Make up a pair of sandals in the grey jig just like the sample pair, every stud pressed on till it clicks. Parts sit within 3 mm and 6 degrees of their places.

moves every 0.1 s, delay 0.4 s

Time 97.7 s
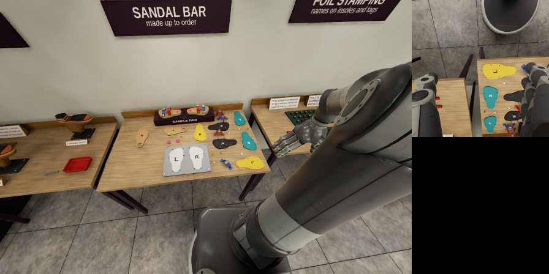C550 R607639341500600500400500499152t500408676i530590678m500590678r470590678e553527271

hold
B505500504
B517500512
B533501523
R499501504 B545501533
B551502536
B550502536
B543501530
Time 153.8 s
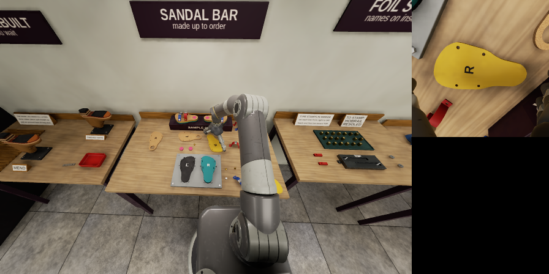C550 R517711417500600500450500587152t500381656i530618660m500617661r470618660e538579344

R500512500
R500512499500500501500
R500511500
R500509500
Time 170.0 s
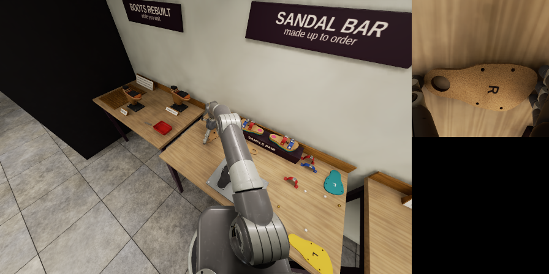C549 R511720440500600501554499584152t500389664i530607667m500609666r470608667e523607352

R499505499t500508505i500497502m500496502r500497502
R499502499
R500499499t500508505m500495503
R500494499
R500488499m500494503
R500483500i500497501m500492504r500497501
R500484499
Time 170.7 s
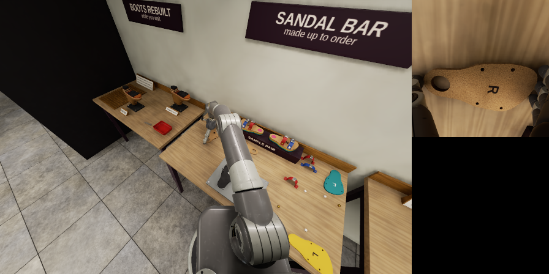C549 R511719440500600500554500584152t500390664i530607667m500609666r470607667e523607352

R500488500
R500494500
hold
hold
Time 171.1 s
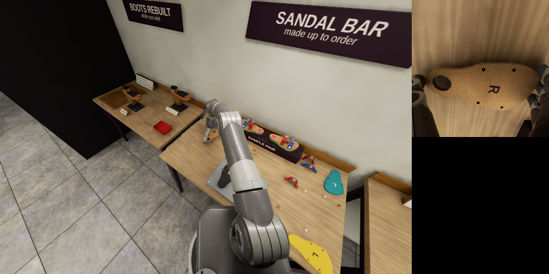C550 R511715439500600500553500584152t500392666i530604669m500610665r470604669e523603351

Rt500505503i500498502m500491505 B499500500
B491500496
B477500489
B462501482
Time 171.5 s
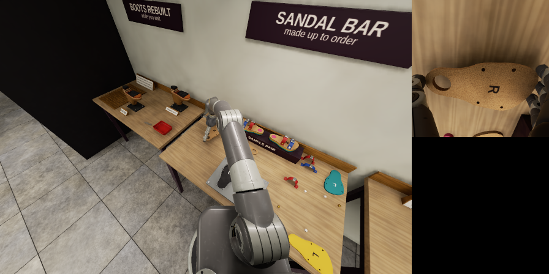C550 R511712439500600500553500585152t500392666i530604669m500610666r470603669e523601350

B452501477
R502499499 B447501475
B449501476
B456501478
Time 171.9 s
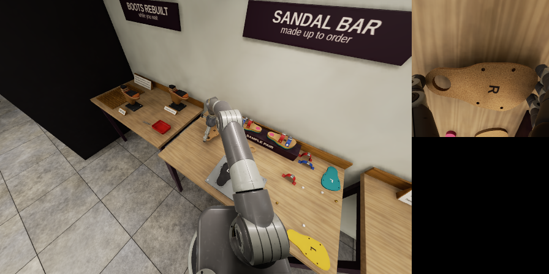C550 R511712439500600500553500585152t500391665i530603670m500609666r470603669e522601351

B467501484
R498501501 B483500492
hold
Rt500504502m500491505
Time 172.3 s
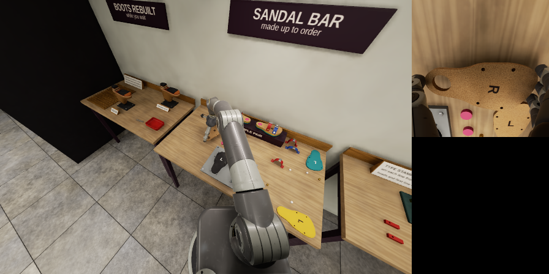C549 R511712440500600500553500585152t500391665i530603670m500609666r470603669e522601353

hold
hold
hold
hold
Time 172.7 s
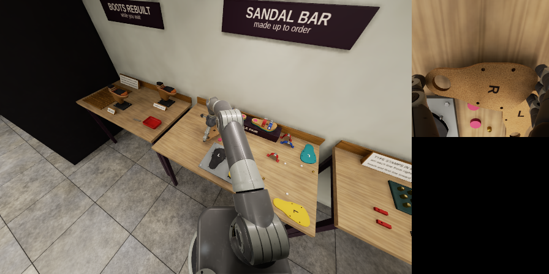C550 R511712439500600500553500585152t500391665i530603670m500609666r470603669e523601350

R501494498
R503487495
R508481486500499500500
R514480474
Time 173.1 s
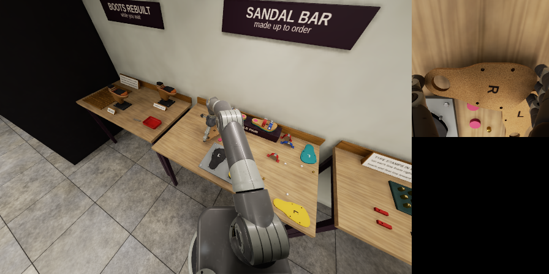C550 R511712439500600500553500585152t500390664i530603670m500608666r470602669e523601350

R519481464500499500500
R522485457500498500500
R524491455499498500500
R525496454499498500500i500500499
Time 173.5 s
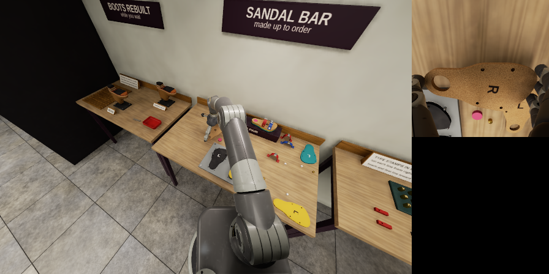C550 R513706435500600500553500585152t500390664i530603670m500608666r470602669e524594348

R525499454499498500500
R525500454499498500500
R524500454499498500500
R524500454
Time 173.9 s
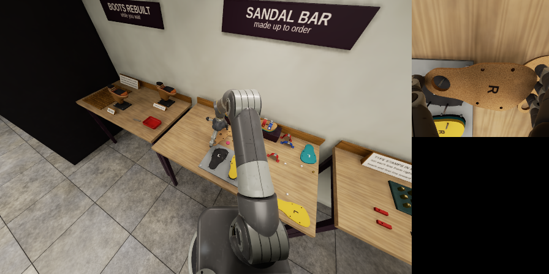C550 R523700416500600501550499586152t500390664i530603670m500608666r470602669e529572340

R524500454499498499500i500499501
R524500455
R524500455499498500500
R524500455
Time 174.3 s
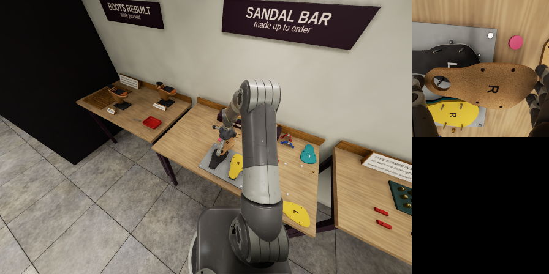C550 R534700396500600501548499588152t500390664i530603669m500608666r470602669e535559330

R522500458499498500500
R519500463
R514500474
R509500485499500500500
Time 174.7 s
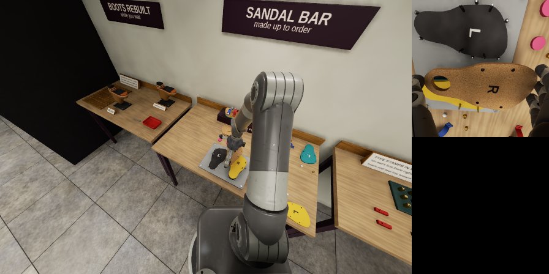C550 R546700373500600501545499589152t500390664i530603670m500608666r470602669e543548319

R504500494
R501500498
hold
hold
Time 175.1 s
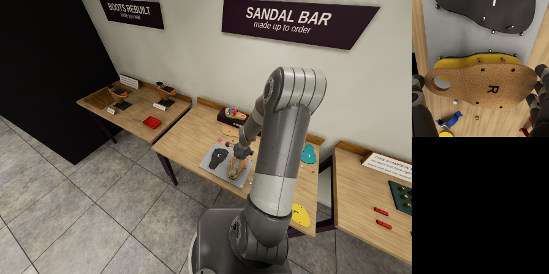C549 R552700362500600501544499590152t500390664i530603670m500608666r470602669e546544315

R496503501499499499500
R492507503499499498500
R492509503
R495509502500500499500
R499508500
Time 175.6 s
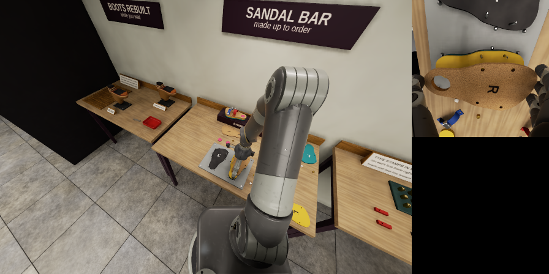C550 R552700361500600501544500590152t500390664i530603670m500608666r470602669e547544314

R500507500
R500507501
R500508500
R501510499
